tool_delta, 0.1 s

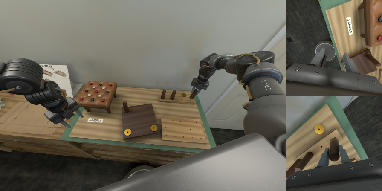R 427 601 563, 0 100 0, 89 0 -45, 30. L -348 465 239, 0 100 0, 57 0 82, 58. Base. Head -16 49. Camera 746, 0 75 66, 100 0 0

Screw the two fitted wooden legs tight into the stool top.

R462481490500500458470 L493531504500500471488 B500500500
